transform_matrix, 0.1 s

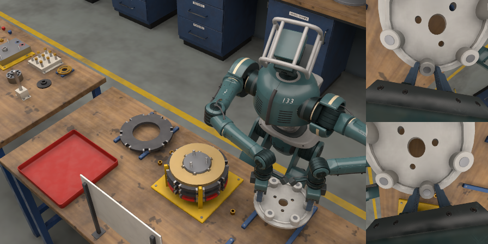R 424 151 135, 0 0 -100, 90 44 0, 38. L 338 321 135, 0 1 -100, -90 -44 0, 38. Base. Camera 1380 627 1490, -54 -50 -68, -65 76 -3
right matrix: -0.438 0.899 -0.004 0.424 0.899 0.438 0.002 0.151 0.003 -0.003 -1.000 0.135; gripper: 0.038
left matrix: 0.440 -0.898 0.002 0.338 -0.898 -0.440 0.006 0.321 -0.004 -0.005 -1.000 0.135; gripper: 0.038
base: 0.000 0.000 0.000

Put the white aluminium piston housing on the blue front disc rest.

right matrix: -0.434 0.901 0.004 0.423 0.901 0.434 0.006 0.150 0.004 0.006 -1.000 0.092; gripper: 0.000
left matrix: 0.436 -0.900 -0.007 0.335 -0.900 -0.436 0.008 0.322 -0.010 0.002 -1.000 0.090; gripper: 0.029
